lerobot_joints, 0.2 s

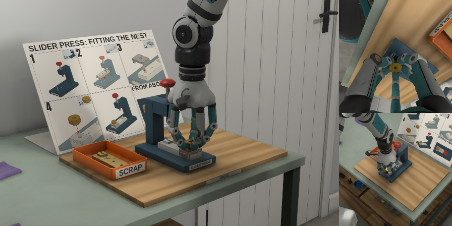R joints 9 45 105 -1 28 35, 572 -83 69, 2 -1 -100, 72 -69 2, 24, tips 0 -19 146, 19 -7 146, 12 16 146, -12 17 145, -19 -5 146. Torso joints 748. Base. Camera 120 996 475, 41 -87 -28, -91 -42 -1
{"j1.pos": 9.0, "j2.pos": 45.5, "j3.pos": 105.3, "j4.pos": -0.9, "j5.pos": 27.9, "j6.pos": 35.3, "grip.pos": 15, "thumb_x.pos": 0.0, "thumb_y.pos": -19.1, "thumb_z.pos": 145.8, "index_x.pos": 19.3, "index_y.pos": -6.9, "index_z.pos": 145.8, "middle_x.pos": 12.0, "middle_y.pos": 15.6, "middle_z.pos": 146.4, "ring_x.pos": -11.6, "ring_y.pos": 16.8, "ring_z.pos": 145.4, "little_x.pos": -19.2, "little_y.pos": -4.5, "little_z.pos": 146.1, "t1.pos": 748.5, "forward.pos": 0.0, "left.pos": 0.0, "turn_left.pos": 0.0}

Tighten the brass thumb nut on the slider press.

{"j1.pos": 9.1, "j2.pos": 45.5, "j3.pos": 105.2, "j4.pos": -0.7, "j5.pos": 28.0, "j6.pos": 61.6, "grip.pos": 5, "thumb_x.pos": 0.0, "thumb_y.pos": -12.7, "thumb_z.pos": 142.7, "index_x.pos": 9.2, "index_y.pos": -2.5, "index_z.pos": 140.5, "middle_x.pos": 4.3, "middle_y.pos": 6.0, "middle_z.pos": 140.6, "ring_x.pos": -6.3, "ring_y.pos": 8.4, "ring_z.pos": 140.2, "little_x.pos": -7.1, "little_y.pos": -2.6, "little_z.pos": 140.1, "t1.pos": 748.5, "forward.pos": 0.0, "left.pos": 0.0, "turn_left.pos": 0.0}
